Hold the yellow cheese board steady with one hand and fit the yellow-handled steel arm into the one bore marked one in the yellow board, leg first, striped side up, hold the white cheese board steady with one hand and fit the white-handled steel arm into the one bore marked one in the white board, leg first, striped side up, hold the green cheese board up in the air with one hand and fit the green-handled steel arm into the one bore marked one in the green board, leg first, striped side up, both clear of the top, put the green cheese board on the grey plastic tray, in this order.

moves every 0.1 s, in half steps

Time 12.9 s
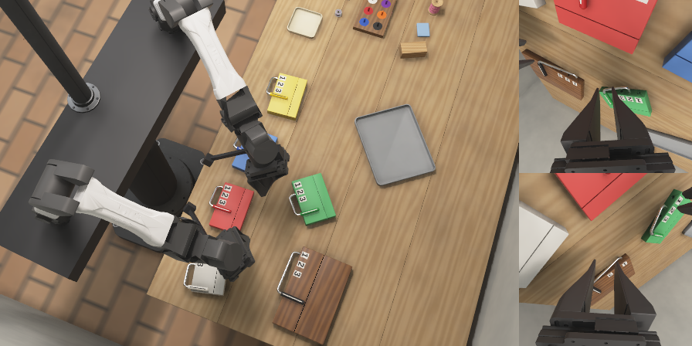C571 R476822314563577504566443549027 L490828345536582455517542589018

R381512422520542506500 L424528393506542476500
R377514434520544506500 L421528397506542476500
R383518452518542504500 L421526411504538478500
R393518466516538502500 L423522427504534482500
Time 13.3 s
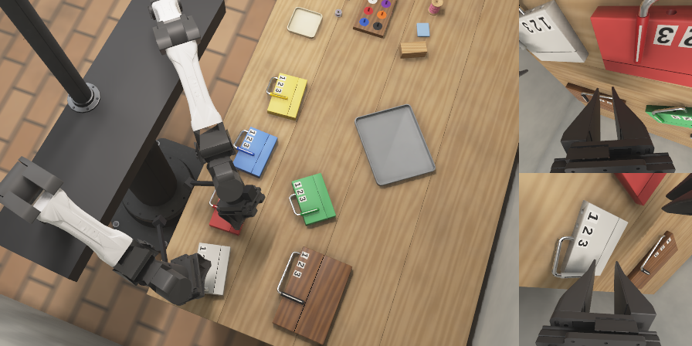C571 R453826302560580496579442521027 L475833326535578448546535582018

R410516477514532500500 L431520443504528484500
R428514487512528500500 L443518455502522486500
R450512493510520500500 L458516469502516490500
R466508496506514498500 L470512478500510492500
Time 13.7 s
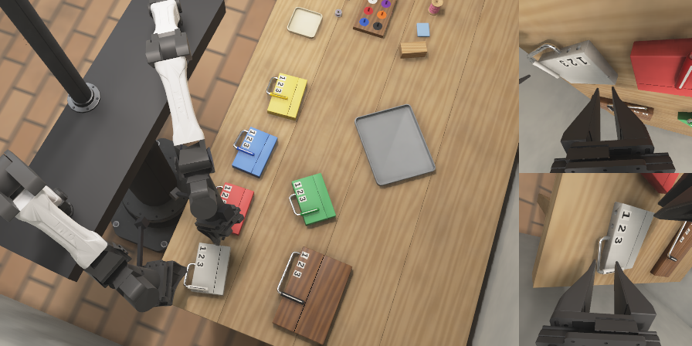C571 R439829299558581492581442503027 L465835318534575444560529575018

R484502498504508498500 L482508486500506496500
hold
hold
hold
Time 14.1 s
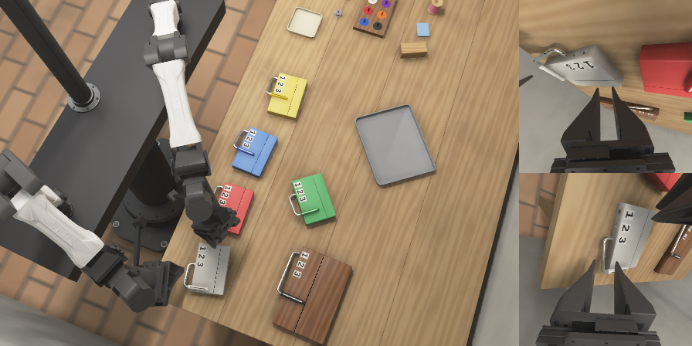C571 R438829299558581492581441500027 L463835317534575443561529574018

R504514496496500500491 L514514498500502498516
R508528494492498502500 L526522496498502496500
R512532492 L518528496
R516526496496500502500 L510528498
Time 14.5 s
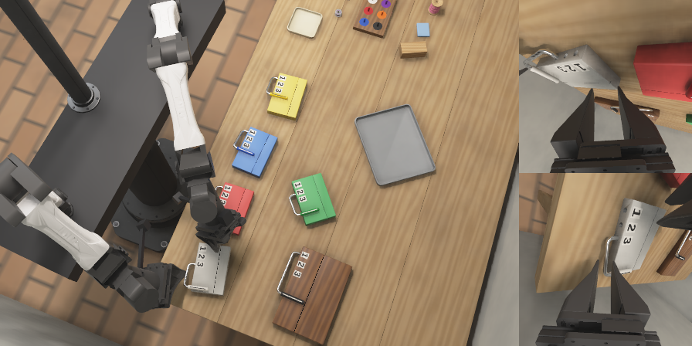C571 R440833298558581489581442503018 L467838316534573442562529573034

R516520498 L504524500
R516518498 L502522502
R512514496 L502524508502500502500
R508512498 L502538518508500502500
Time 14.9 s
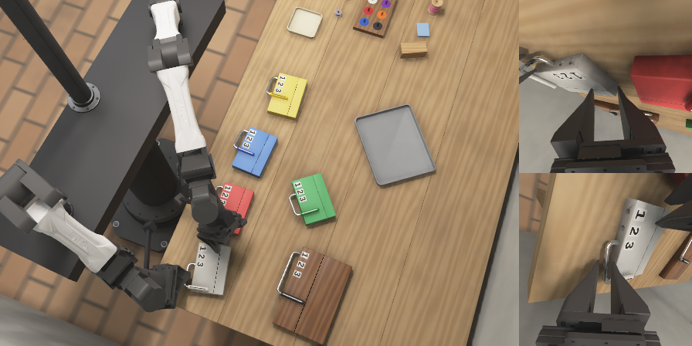C571 R442837298558581489582442503018 L467841316534573441562529573034

R506508498 L491578548526502506500
R506504498 L485618580542502507500
R504502498 L481626586544502509500
L485626586544502509500
hold
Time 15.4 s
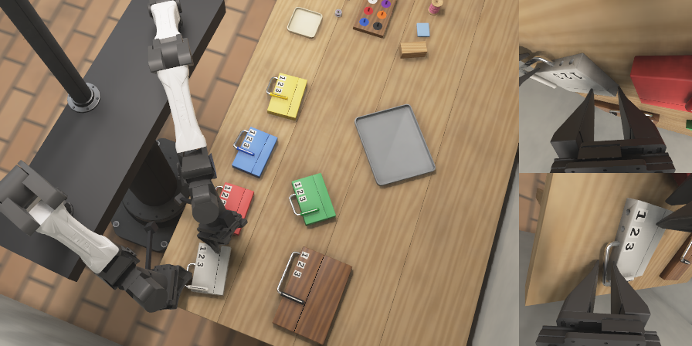C571 R442838298558581489582442503018 L467841316534574442562529573034

hold
R502502500500500500482 L481626584544502509487
L481626584
hold
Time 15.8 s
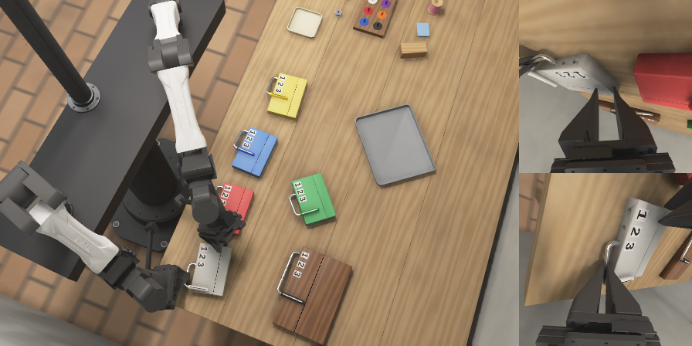C571 R443837297558581489581442503005 L467841316534573441562530573022

hold
R500502500500500500500 L481630590546504507500
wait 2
R482510506502500506500
R462514511502502510500
R442516519500502512500
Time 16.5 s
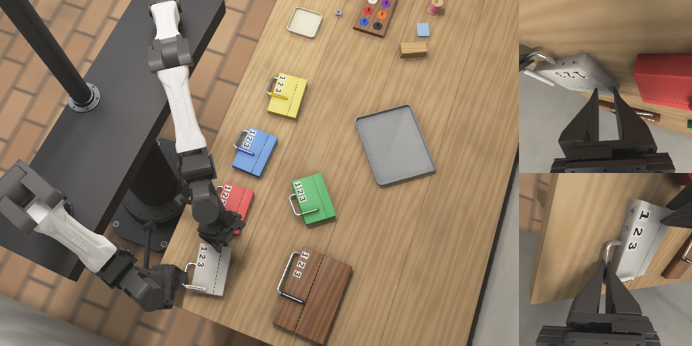C571 R440837297557581487582443502005 L467841316534573441562530573022

R430514521498502510500
R434508517494500506500
R448502513492500502500
R468502508494500502500
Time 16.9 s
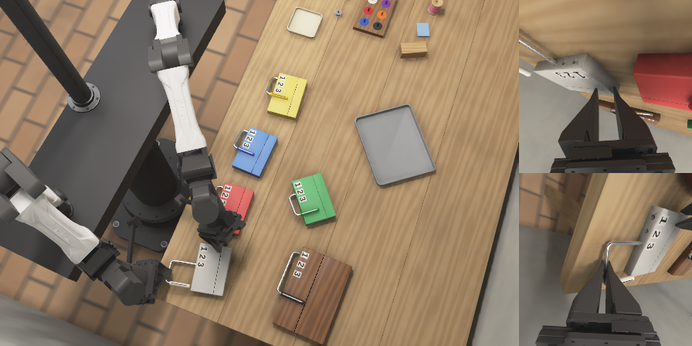C571 R430837299556581483582444504005 L467841316534573441562530573022

hold
R492504502498500502500
hold
hold
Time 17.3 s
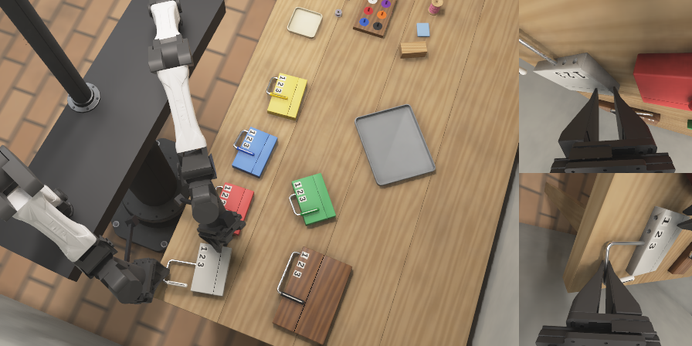C571 R429837299556581482582443504005 L467841316534573441562530573022

R478502506500500504500
R462502511502500506500
R464500519500500504500
R480498522
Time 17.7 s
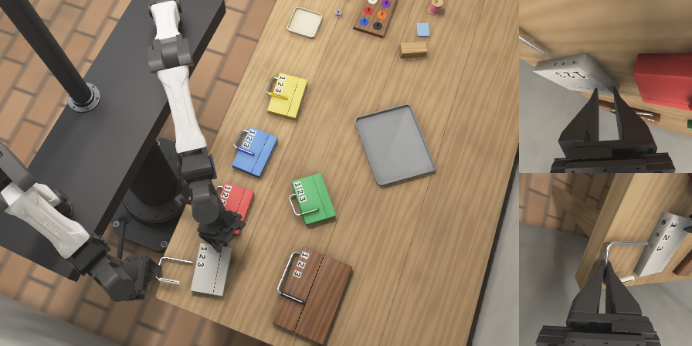C571 R424837302554582482584446504005 L467841316534573441562530573022

R496494526498500496500
R506494530
R513496538
R515496536500500498500
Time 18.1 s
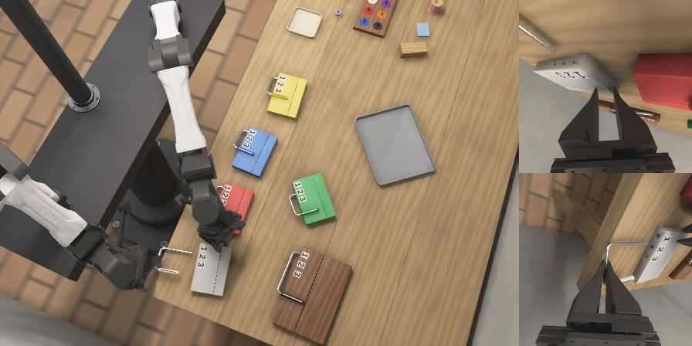C571 R425837309555582482583445504005 L467841316534573441562530573022

R518496524
R522496508
R518496500
R512494496
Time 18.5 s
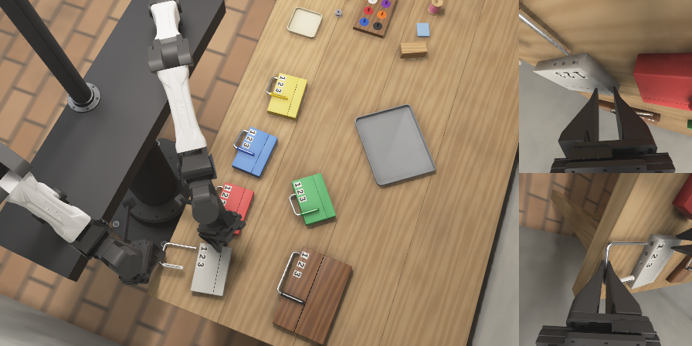C571 R427837311555582483583445504005 L467841316534573441562530573022

hold
hold
R510494498
R514492498500500498500
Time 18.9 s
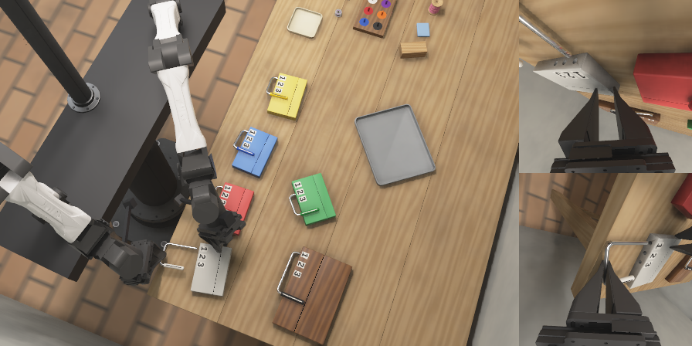C571 R428837311555582483583445504005 L467841316534573441562530573022

R516492498
R514494498
R512496496500500498500
R512498494500500496500
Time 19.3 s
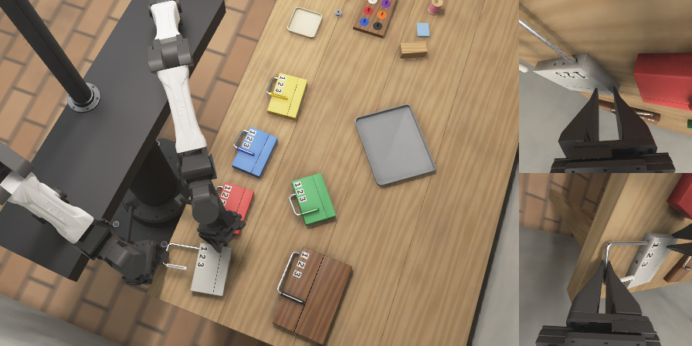C571 R430836310555582483583444503005 L467841316534573441562530573022

R514496494498500494500
R518492494496500492500
R520486488496502490500
R522478486496502488500
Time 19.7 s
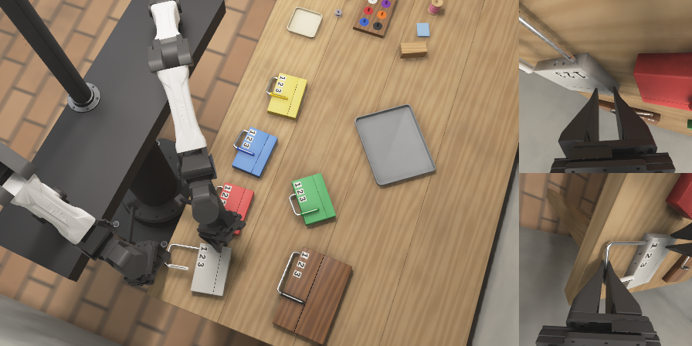C571 R431836310556581483582443504005 L467841316534573441562530573022

R522476488
R522478488
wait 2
R530482488
R540486487498500490500
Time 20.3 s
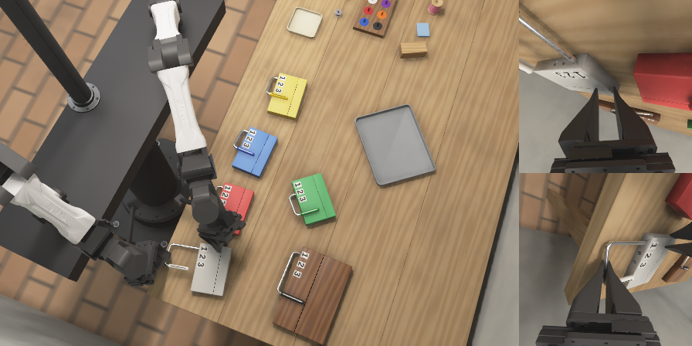C571 R431836310557581483582443504005 L467841316534573441562530573022

R556482483498500488500
R568478479496502488500
R574478479496502488500 L481630590
R572478479
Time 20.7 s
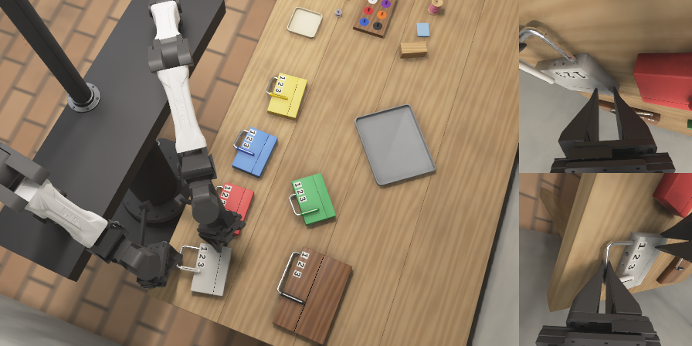C571 R440836309558580483581442504005 L467841316534573441562530573022

R560482483500502488500
R546484485504502490500
R534484488
R526484490
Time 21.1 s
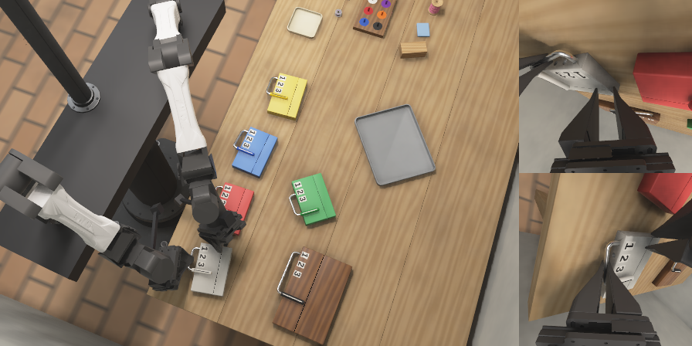C571 R445837308558580486581442502005 L467841316534573441562529573021

hold
hold
R522482490498500490513
R522482490
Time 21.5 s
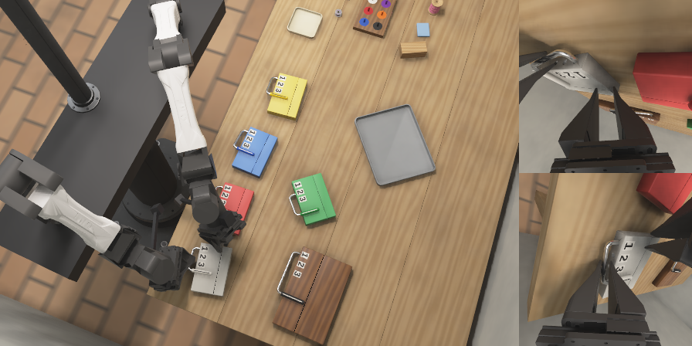C571 R446836308558580486581441502018 L467841316534573441562529573021

hold
hold
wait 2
R508486494498500496500 L495552544522502504506
R498482496 L508486506502500500500
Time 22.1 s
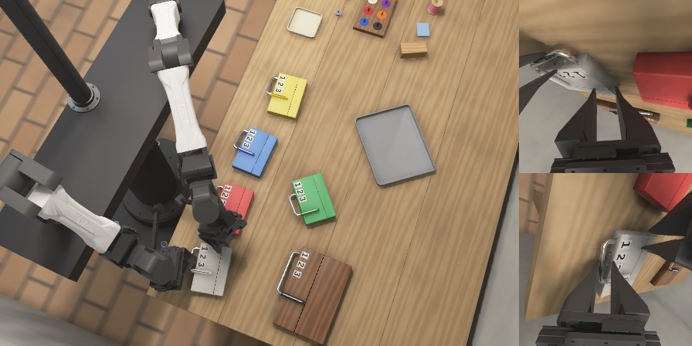C571 R446836308559580486581441503018 L467840315535573441562530573027

R494472498500500498500 L508464500498500500500
R492466500 L510452502
R500460504498498498500 L520440506496496502500
R512458508498494500500 L536430505488492504500
